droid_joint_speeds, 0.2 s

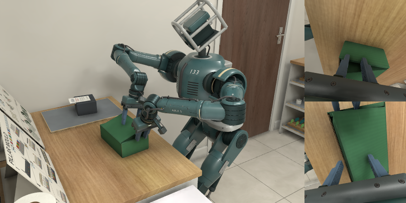R joints 109 17 -103 106 -89 77 -4, 435 -8 97, 26 1 -97, 96 4 26, 64. L joints 99 49 -99 108 109 -64 -33, 446 117 80, 2 -44 -90, 100 5 0, 30. Torso joints 260. Base. Camera 961 1083 709, -47 -79 -39, -86 51 -1

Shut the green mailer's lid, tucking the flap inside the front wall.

[-0.02, 0.01, -0.03, 0.17, -0.07, -0.03, 0.16, 0.33, 0.00, 0.00, 0.00, 0.00, 0.00, 0.00, 0.00, 0.73, 0.001, 0.000, 0.000, 0.00]
